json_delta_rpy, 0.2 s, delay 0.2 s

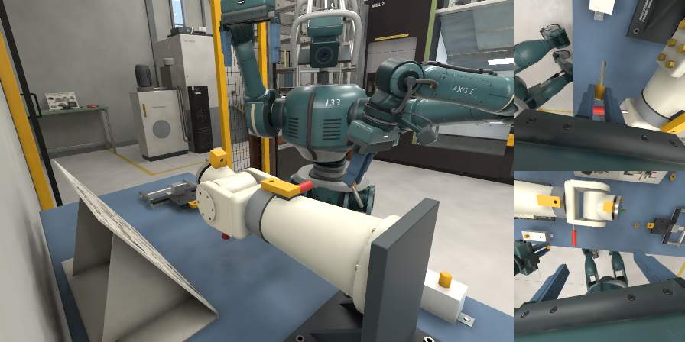R 414 -48 463, 0 0 -100, 0 -100 0, 110. L 407 189 214, -1 -30 -95, 93 -35 10, 16. Base. Camera 969 290 417, -81 -49 -32, -50 86 -4

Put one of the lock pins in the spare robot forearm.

{"left": {"position": {"x": 19.7, "y": -15.6, "z": 29.6}, "rotation": {"roll": -7.2, "pitch": 3.2, "yaw": 1.9}, "grip": 0.00}}
